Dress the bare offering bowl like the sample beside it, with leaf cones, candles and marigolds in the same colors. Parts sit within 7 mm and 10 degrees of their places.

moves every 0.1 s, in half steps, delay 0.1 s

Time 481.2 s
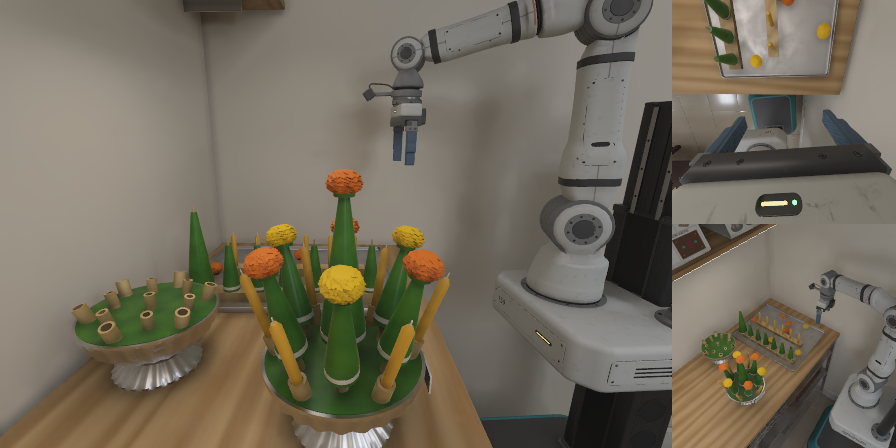C515 R542518459500600500493500600110e630447430

hold
R500496500
R500484500e500484500
R500468500e500466500
R500456500e500456500
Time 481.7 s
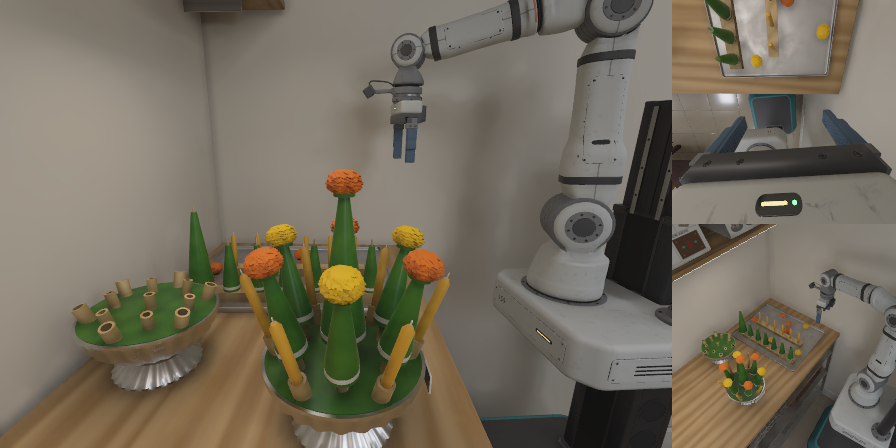C515 R542516459500600500493500600110e630446430

R500448500e500456500
R500448500e500458500
R500456500e500458500
R500458500e500458500
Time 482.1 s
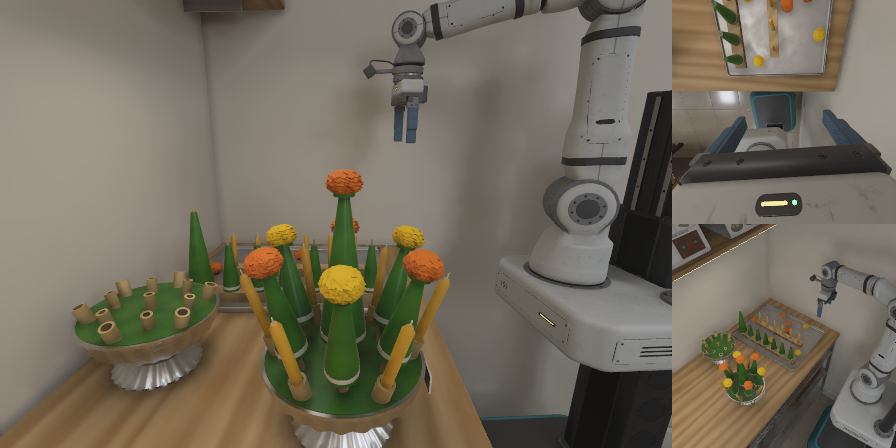C515 R542505459500600500493500600110e630436430

R500458500e500458500
R500458500e500458500
R500458500e500458500
R500462500e500458500
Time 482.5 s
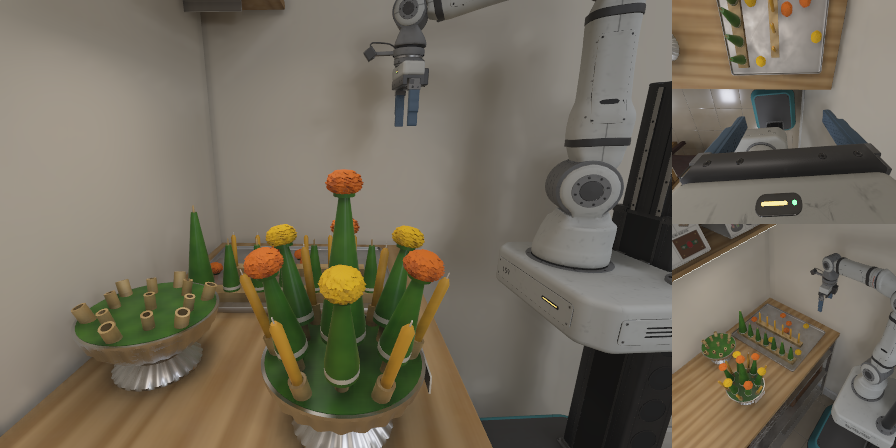C515 R542496459500600500493500600110e630427430

R500470500e498458499
R500484500e498472499
hold
hold
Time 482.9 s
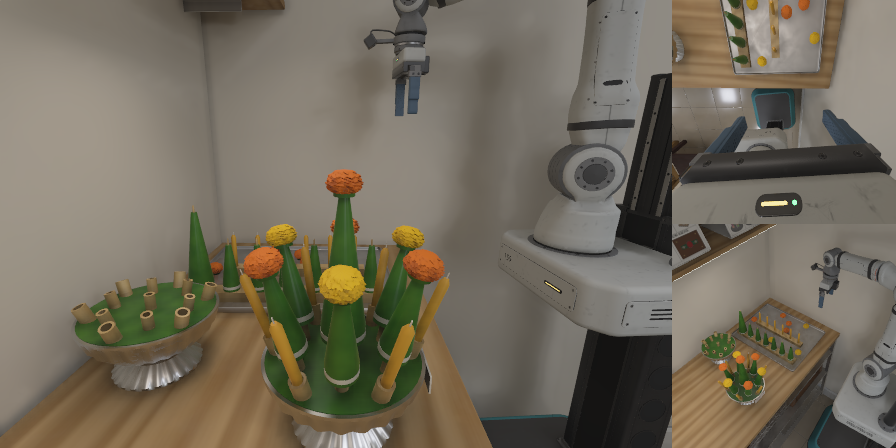C515 R542491459500600500493500600110e629419430

hold
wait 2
B500500493
B500500477
B500500456
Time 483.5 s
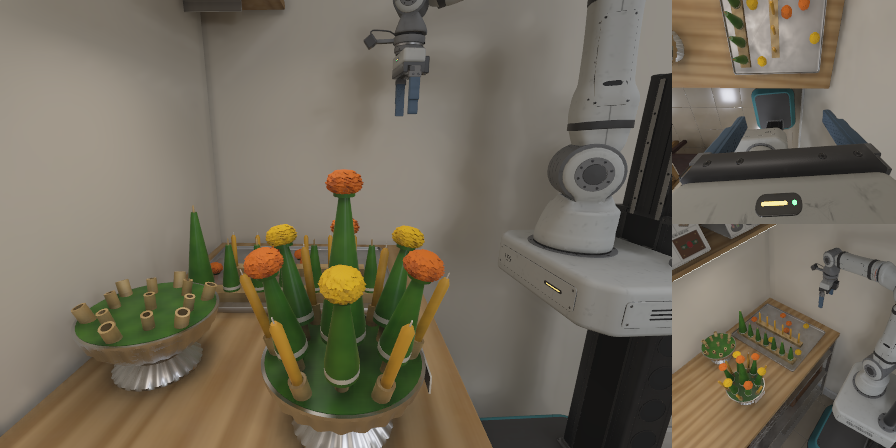C515 R542491459500600500493500600110e629419430

R501500503 B500500438
B500500428
B500500428
B500499439
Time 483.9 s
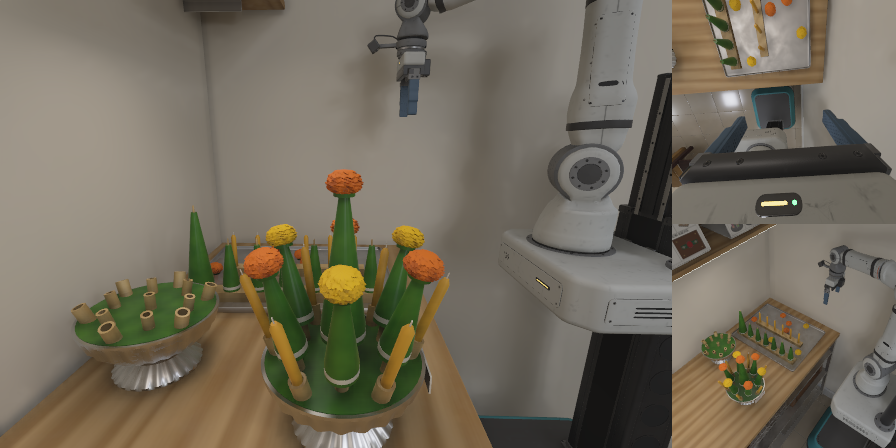C515 R546491470500600500504500600110e630419432

B500499458
B496499473
B488499483
B478499489
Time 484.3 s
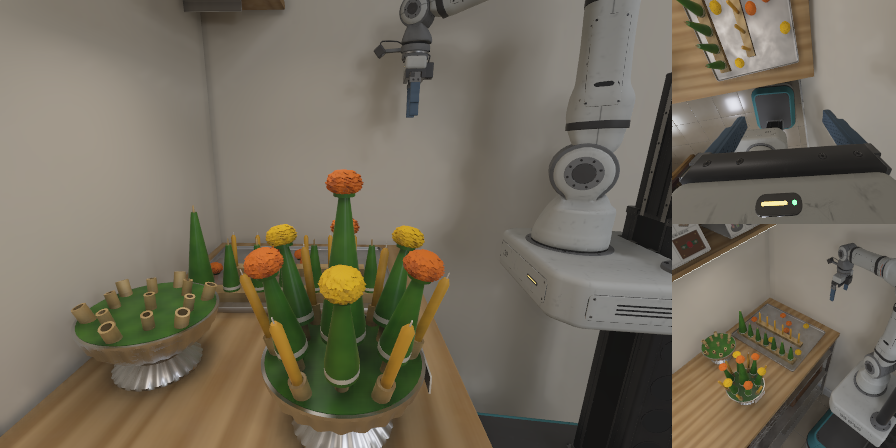C515 R550491479500600500513500599110e630419433

R505498497 B469499491
B462499491
B456499491
B452500491
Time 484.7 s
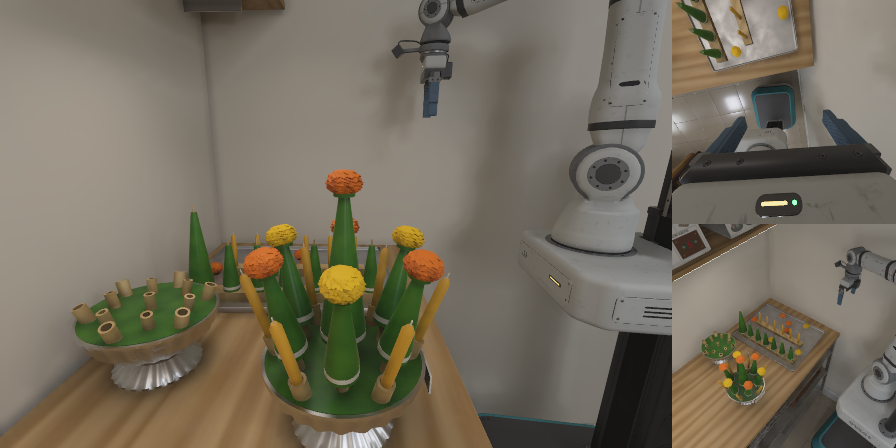C515 R563491477500600500513500599110e643419431

B449500491
R500498500 B449500491
B452501491
B457501491
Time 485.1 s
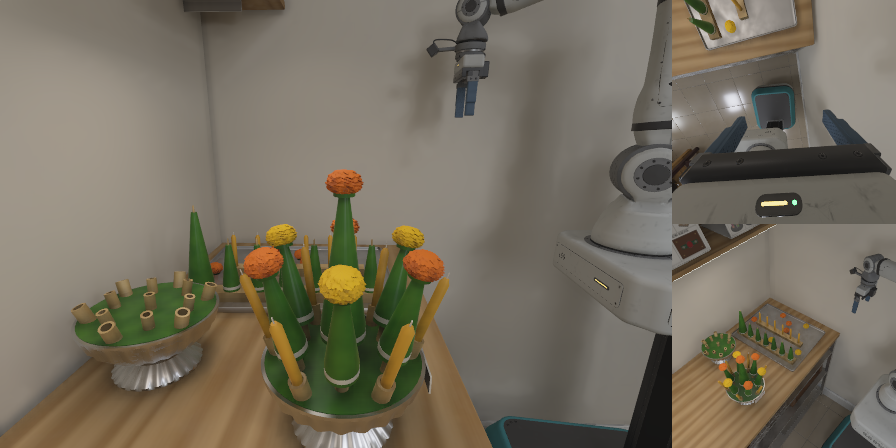C515 R584491474500600500513500599110e664419428

B464501491
B472501492
B481501493
hold
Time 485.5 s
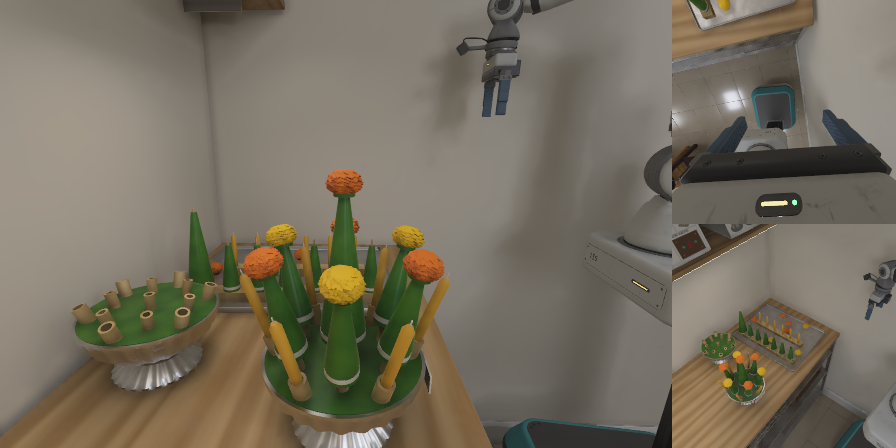C515 R600491472500600500514500599110e679419426

B498502499
B501502508
B503502520
B505502535
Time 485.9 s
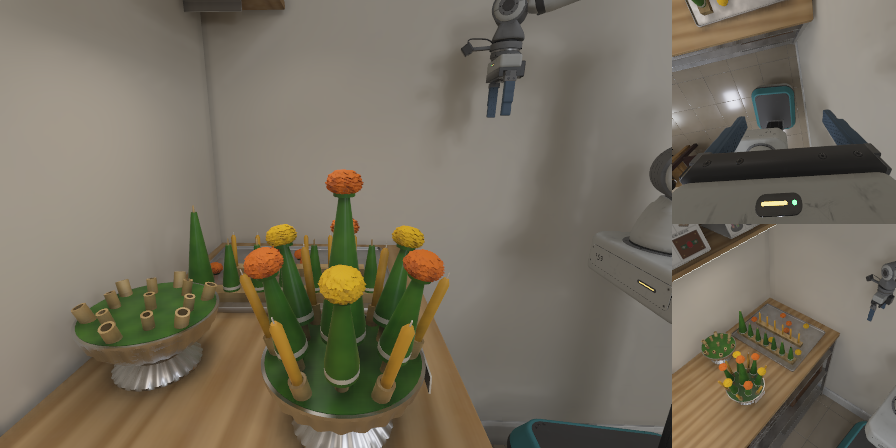C515 R602491473500600500514500599110e681419426

B507502549
R499500497 B508502561
B509503572
B510503582
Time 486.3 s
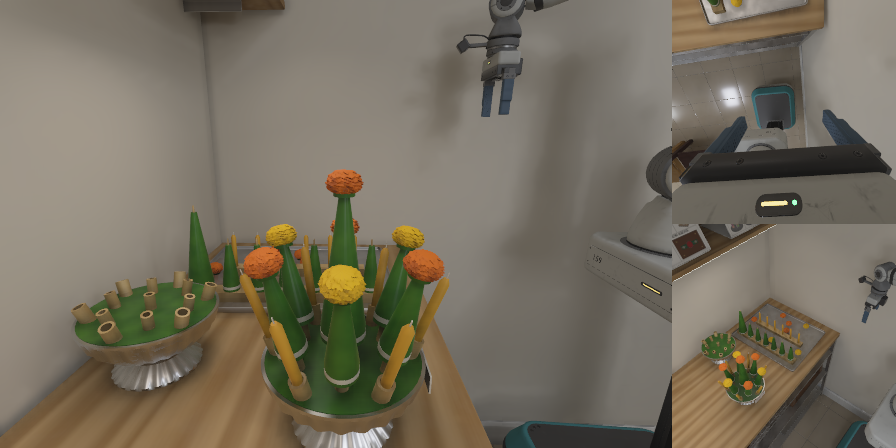C515 R595491464500600500506500600110e679419425

B511503590
R500500500 B512504599
R501500498 B512505604
B512505608
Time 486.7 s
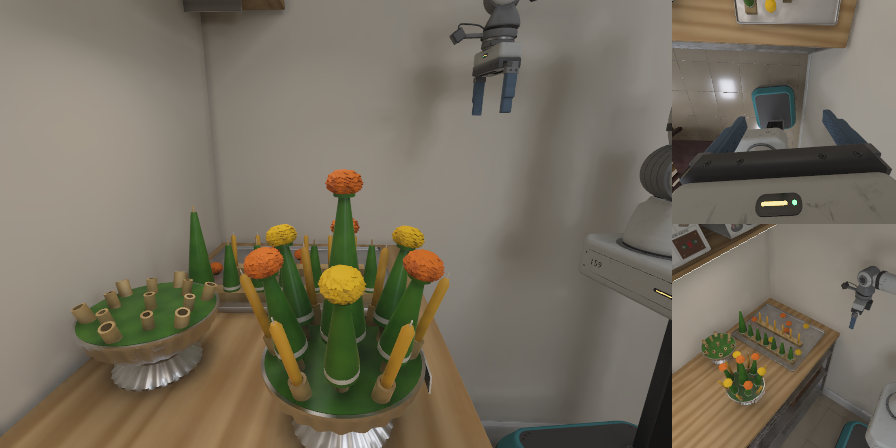C515 R585491445500600500487500599110e674419422

R498500499500498500500 B511504610
R505498506 B513508608
B514509603
B510505597
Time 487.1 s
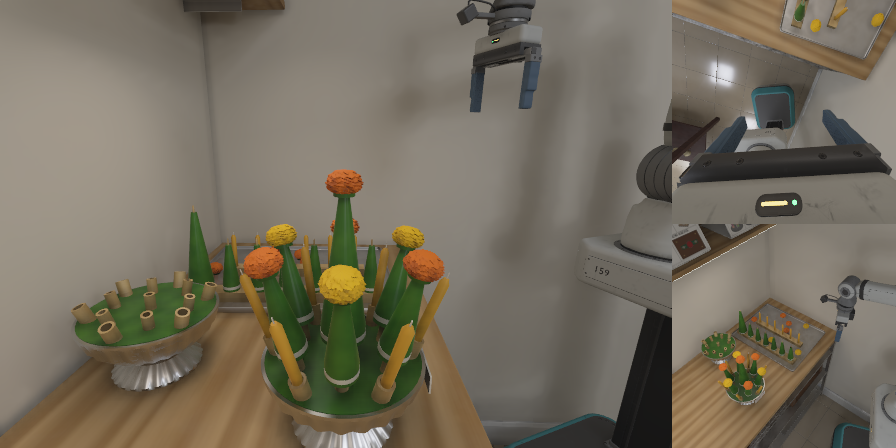C515 R578491416500600500461500592110e670419416

B511507596
B514512583
B511508572
B509506571
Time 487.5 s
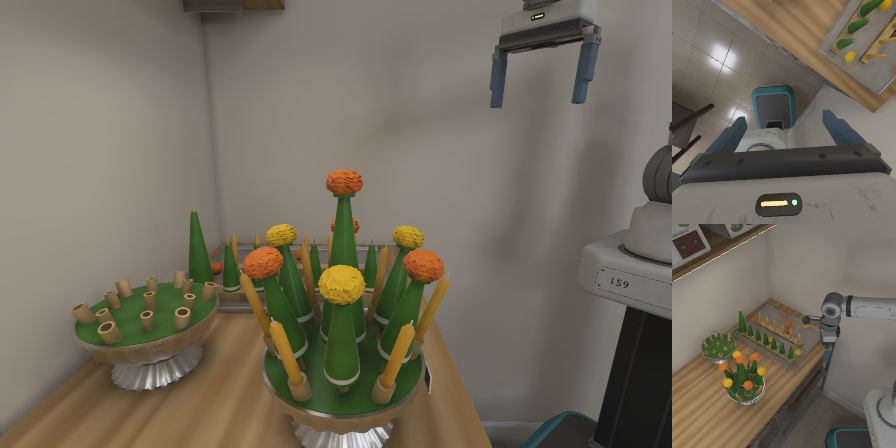C515 R578491384500600501439499579110e667419410

B510511562
R501502484 B508510555
R497500501500502500500 B506508549
R497498516 B506511539
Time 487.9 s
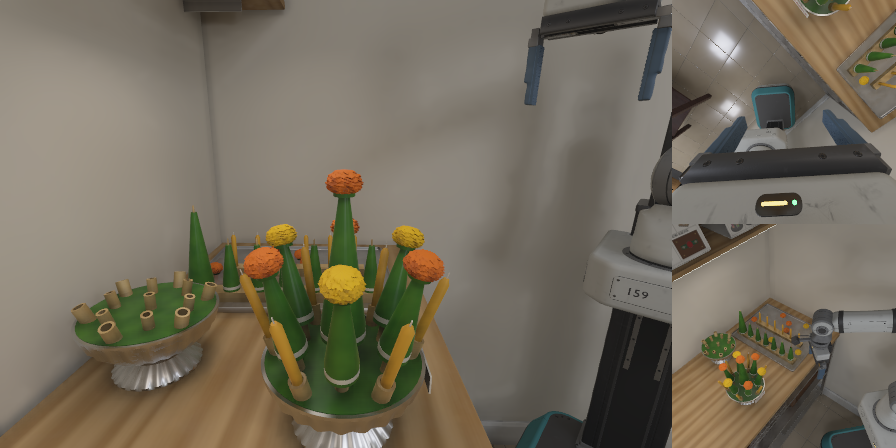C515 R582491365500600501426499567110e665419406

B504512528
R502502494 B502511518
B501511512
R499500502
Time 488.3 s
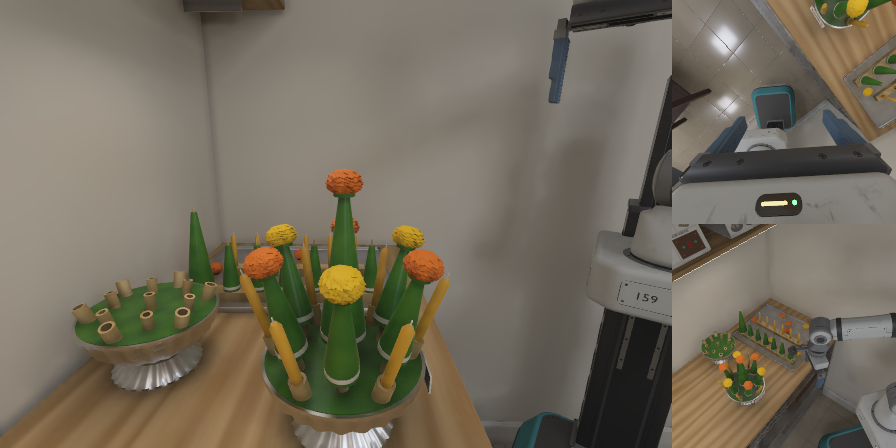C515 R584491357500600500421500562110e665419403

hold
hold
R499498502
hold
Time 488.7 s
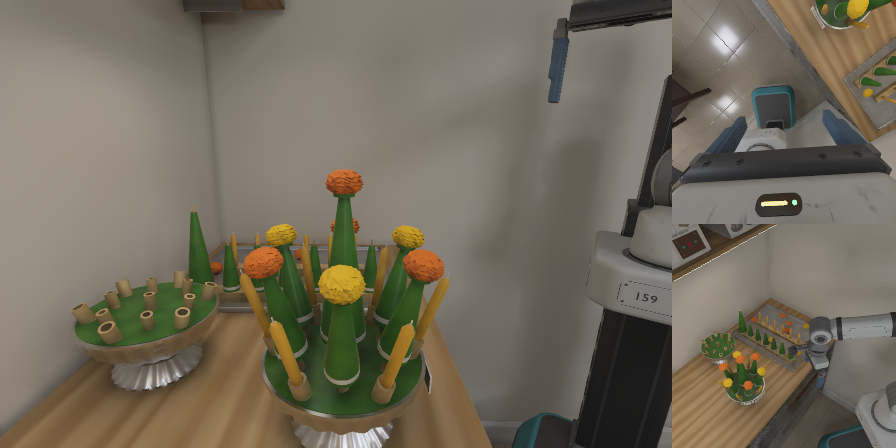C515 R584491357500600500421500561110e664419403

hold
hold
hold
hold
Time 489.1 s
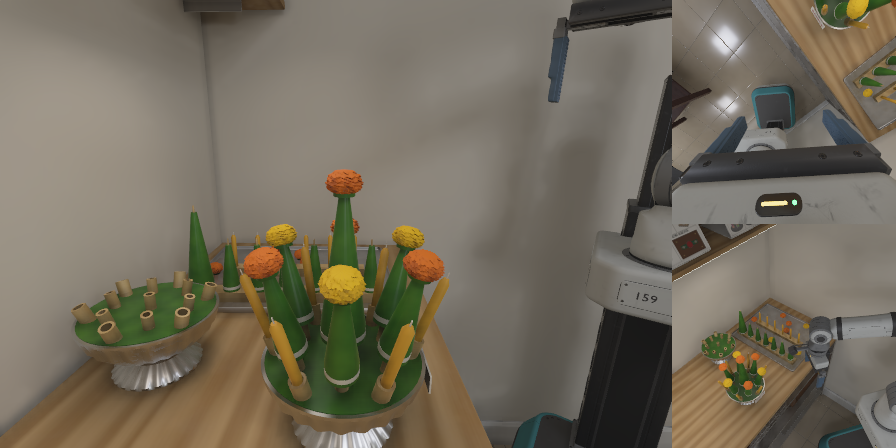C515 R584491357500600500421500561110e664419403

B501500498
B504500491
B508500480
B513499464
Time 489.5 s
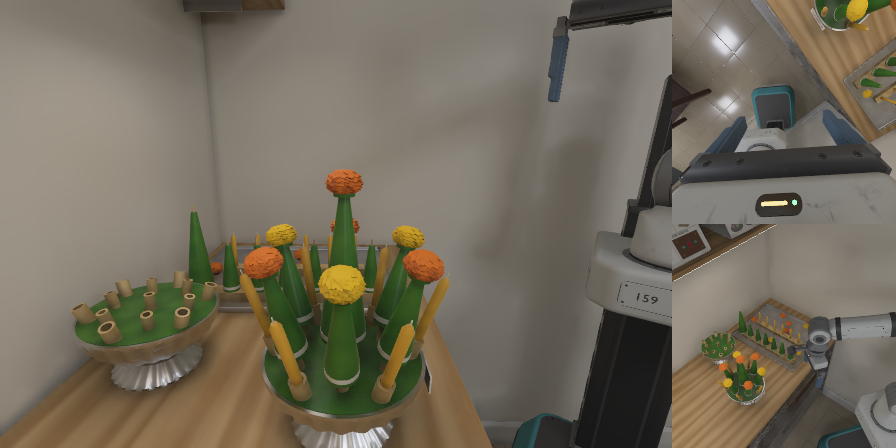C515 R583491356500600500421500561110e664419402

R497500501 B518499446
B523498432
B527497418
B531496405
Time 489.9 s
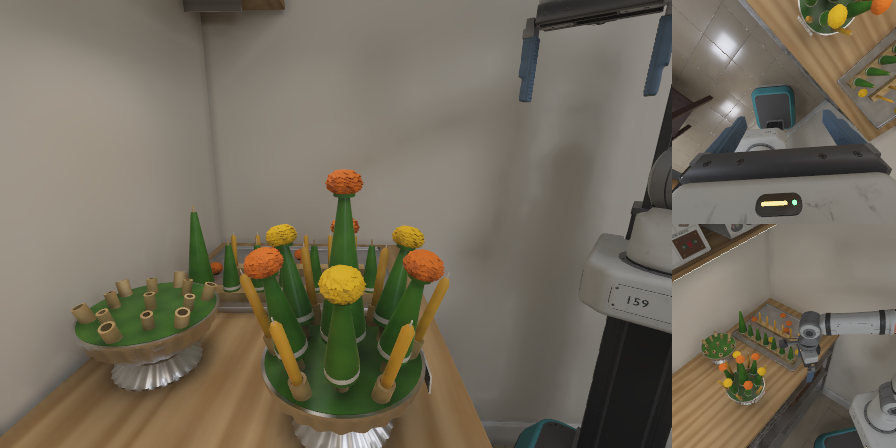C515 R573491358500600500426500568110e658419397

R497502501 B535495393
R499500504500502500500 B538493384
B539493379
B539492378
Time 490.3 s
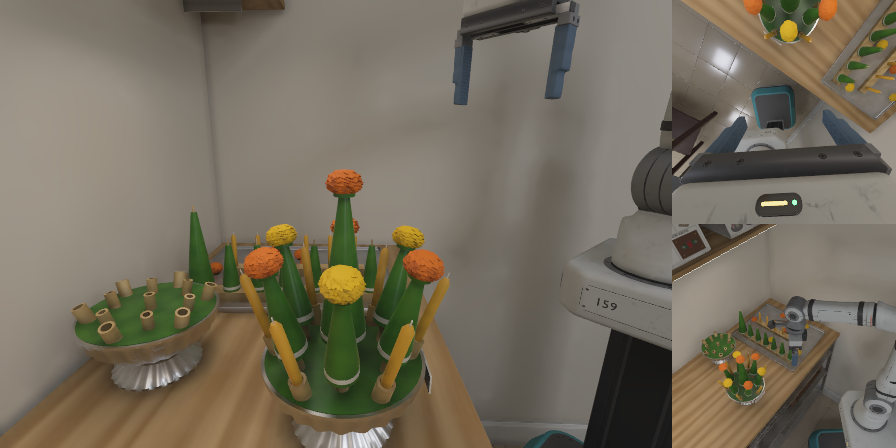C515 R553491369500600500442500582110e645419390

B541489382
B542487388
R493504502 B538490395
B538487406
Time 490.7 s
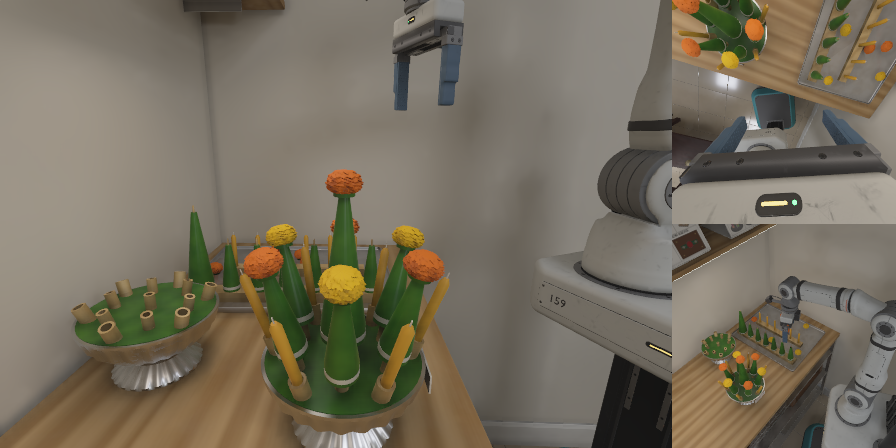C515 R533492392500600500469500595110e628419385

B539482426
B532486438
R509496490 B526487445
B524482462
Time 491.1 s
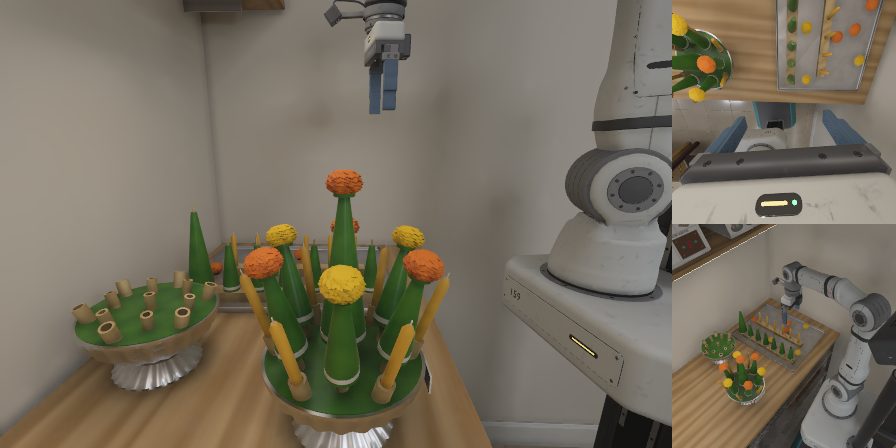C515 R522491412500600500493500600110e611419384

B518482466
R500500500500498500500 B511483472
B507480485
R499500502 B503479496
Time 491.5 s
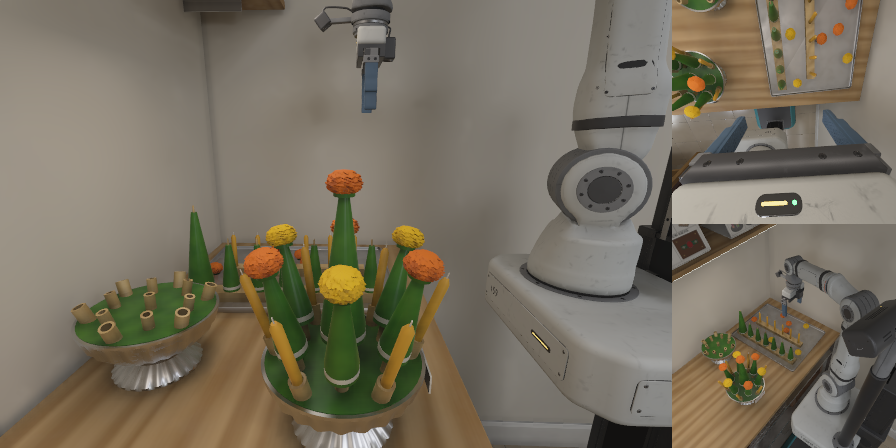C515 R517491421499600500502500600110e602419385

hold
hold
hold
hold
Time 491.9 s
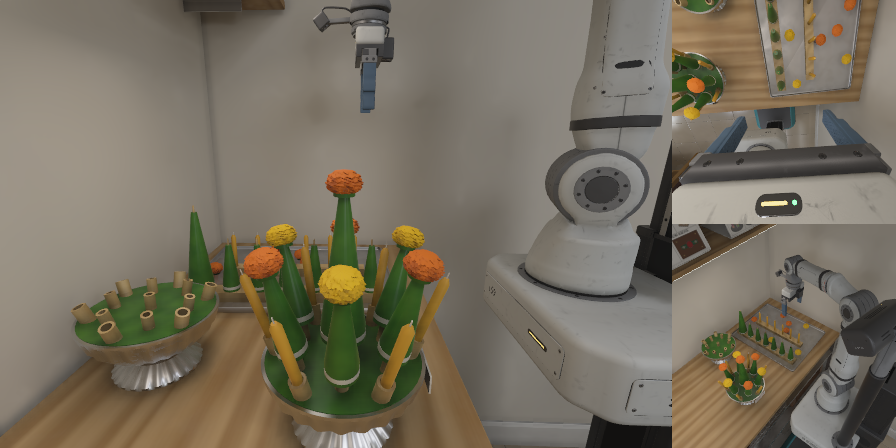C515 R516491422500600500502500600110e601419385

hold
hold
hold
hold
hold
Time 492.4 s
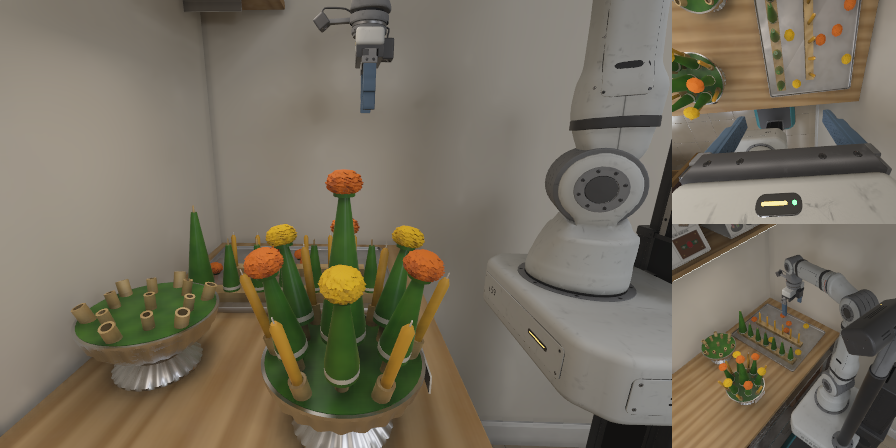C515 R516491422500600500502500600110e601419385

R481510488500500500460 B500500500
R458522472499500502460
R433536458501498504460
R422544449500498506460
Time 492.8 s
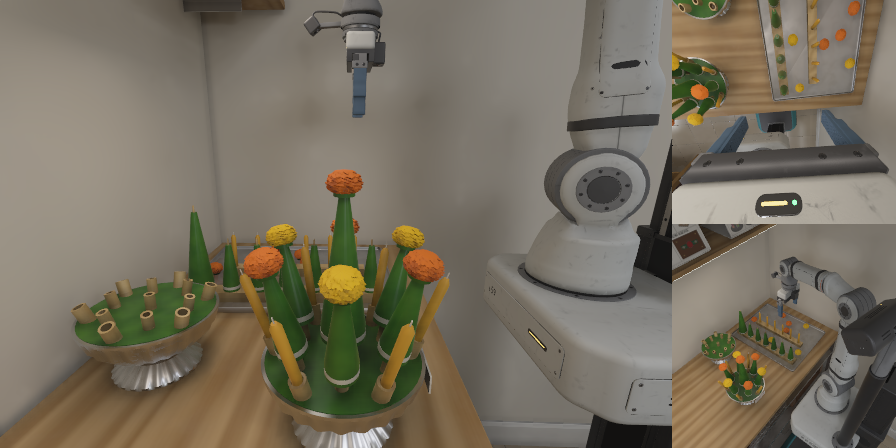C515 R510494418499600500502500600102e598419386

R417548445500498506460
R415548444500498506460
R415548444498496508460
R415550444498496508500
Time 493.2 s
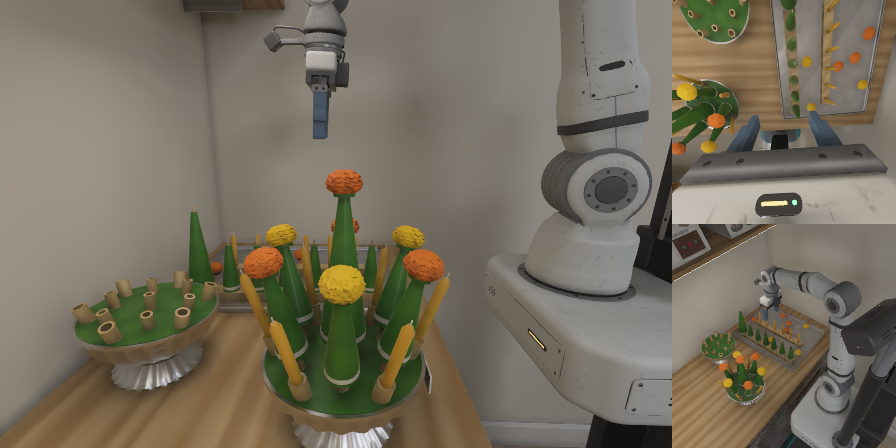C515 R492505406495600501501499600066e585421388

R414550446500498508500
R413550444500498508500
R415548444500498508500
R414548446500498508500
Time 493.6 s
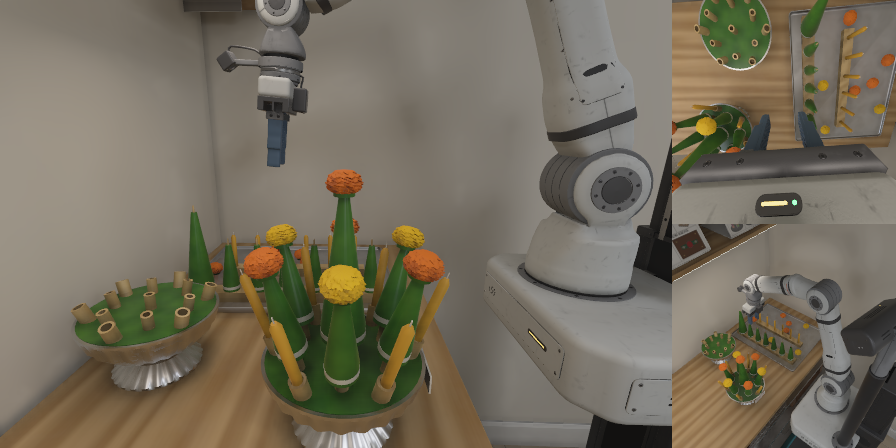C515 R474515394490600500499500600040e570425388

R414550446500498508500
R415550444500498506500
R413550444500496506500
R413550444500496508500
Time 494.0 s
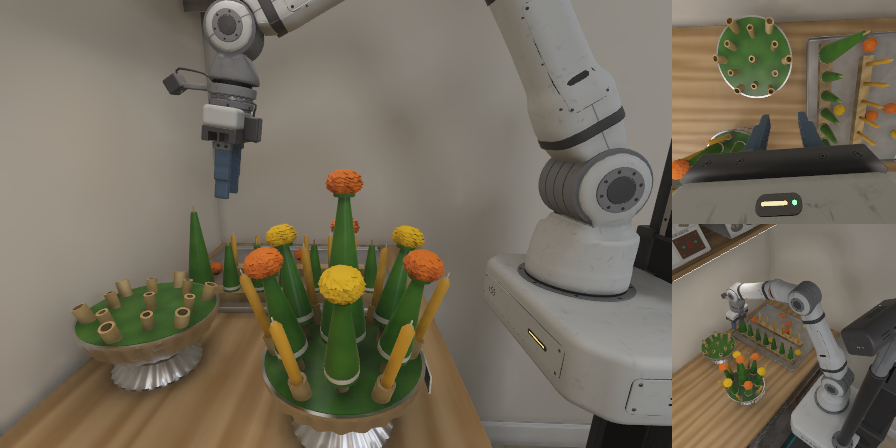C515 R456526382486599500497499600040e553432384

R414550446500498508500
R418552447500498508500
R425560452498498508500
R437566460498498506500
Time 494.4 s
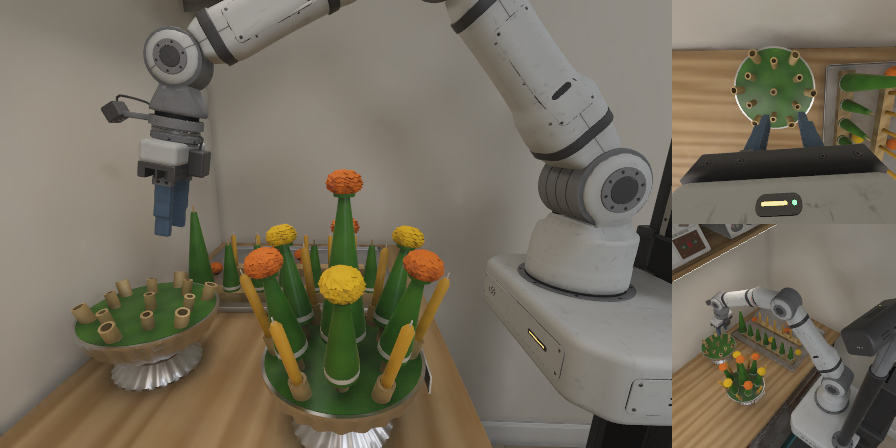C515 R438538370481598500495500600040e537443379

R461560477
R484548491
R497524501
R499508502
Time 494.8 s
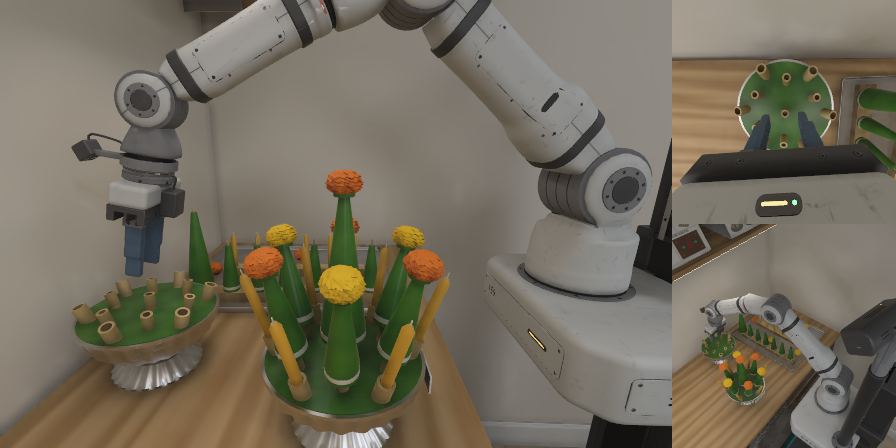C515 R431550366480598499495500600040e528453376

hold
hold
hold
R502518501
R504538501
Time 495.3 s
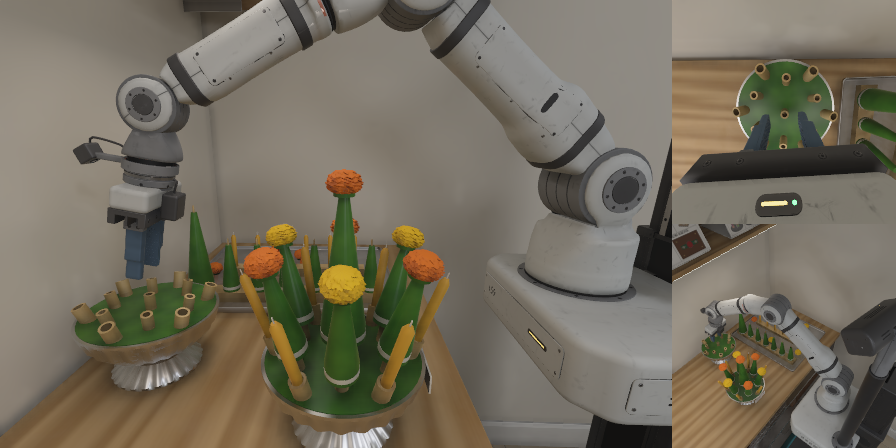C515 R431550366479598499495500600040e527453376

R502554501
R502556501
R500544500
R500528500
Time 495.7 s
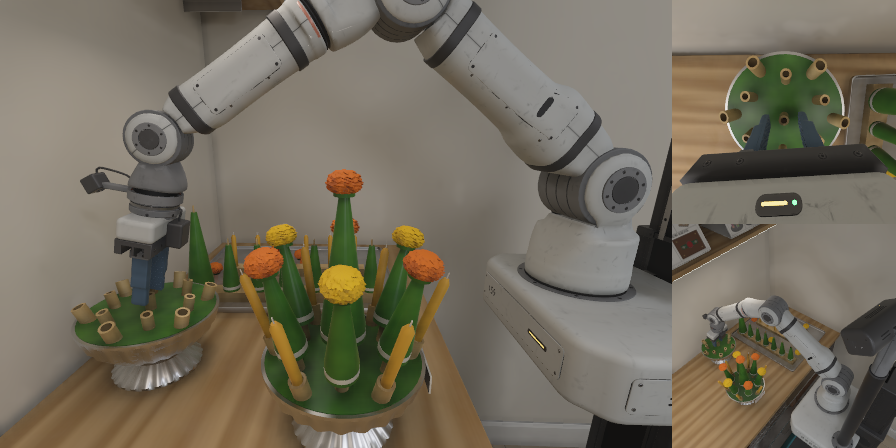C515 R432561366480598499495500600040e524457376

R502514501
hold
hold
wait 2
R500500500500500500470
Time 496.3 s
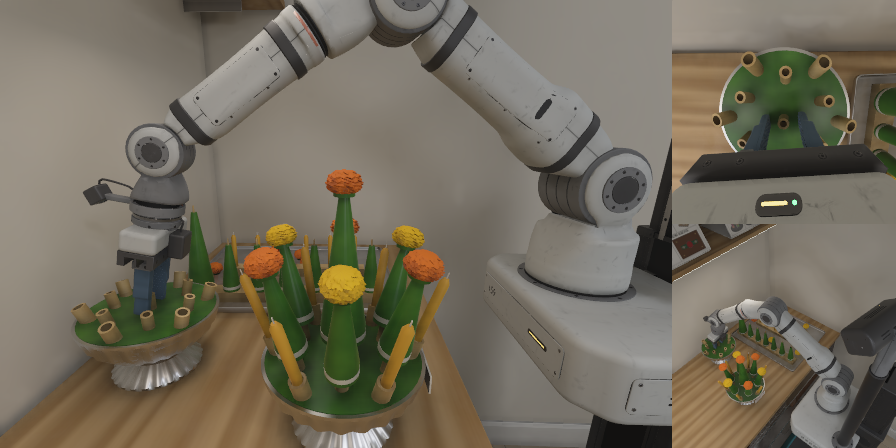C515 R432564366479598499495500600040e523458376

hold
hold
hold
hold
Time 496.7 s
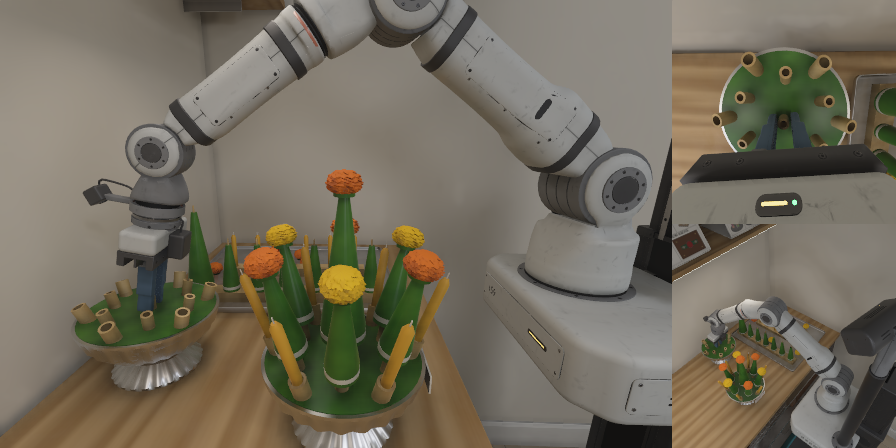C515 R432564366479598499495500600015e523459376

hold
R499494502
R499488502
R499484502
hold
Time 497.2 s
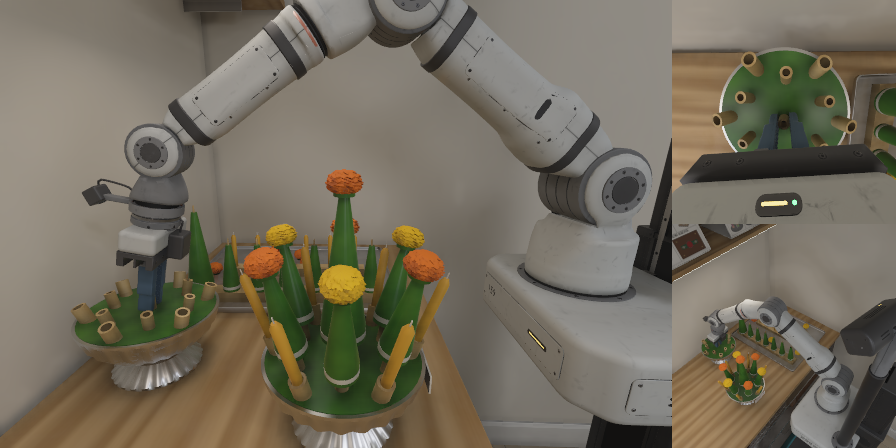C515 R432564366480598499494500600015e523458376

R500482500
hold
hold
R508482502
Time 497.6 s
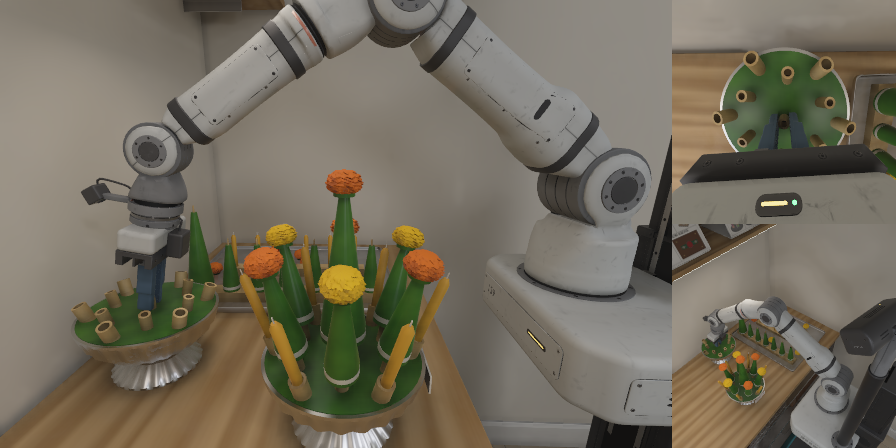C515 R432564366480598499495500600015e523458376

R513480504
R524482505
R528486504499500502500
R532492504
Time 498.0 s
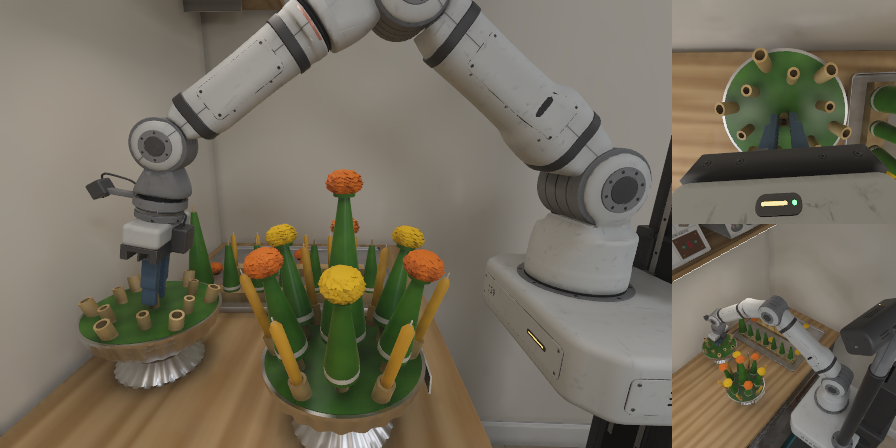C515 R433562367479598500495499600014e525456376

R534496504
R532498506
R527500506
R522506505
